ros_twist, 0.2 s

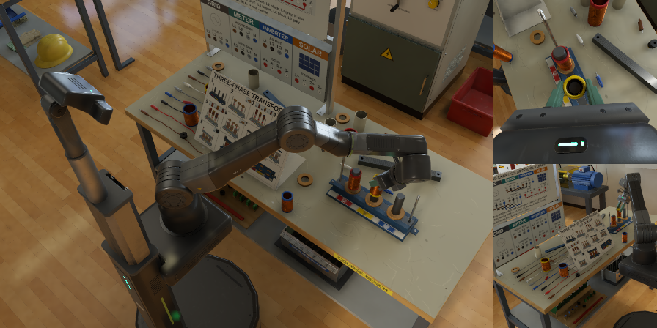R 555 -441 151, 17 52 -84, 95 -31 0, 40. Base. Camera -407 -827 1437, 44 46 -77, 68 -73 -5

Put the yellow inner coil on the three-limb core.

twist: {linear: {x: -0.003, y: -0.001, z: -0.100}, angular: {x: 0.01, y: 0.01, z: 0.00}}
gripper: {position: 0.028}
cmd_vel: {linear: {x: 0.000, y: 0.000}, angular: {z: 0.00}}
